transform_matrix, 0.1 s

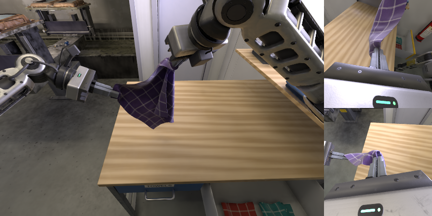R 478 -41 1203, 64 29 -71, 41 -91 0, 2. L 484 154 1091, 13 -87 -48, -99 -14 -1, 2. Base. Head 0 43. Camera 123 0 1361, 73 0 -68, 0 -100 0
right matrix: 0.650 0.410 0.640 0.478 0.293 -0.912 0.286 -0.041 0.701 0.002 -0.713 1.203; gripper: 0.002
left matrix: 0.064 -0.990 0.128 0.484 -0.476 -0.143 -0.868 0.154 0.877 -0.005 -0.480 1.091; gripper: 0.002
base: 0.000 0.000 0.000
head: -0.002 0.750

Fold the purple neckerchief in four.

right matrix: 0.650 0.497 0.575 0.461 0.378 -0.868 0.323 -0.036 0.659 0.007 -0.752 1.191; gripper: 0.000
left matrix: 0.060 -0.993 0.099 0.467 -0.582 -0.115 -0.805 0.173 0.811 -0.009 -0.585 1.096; gripper: 0.000
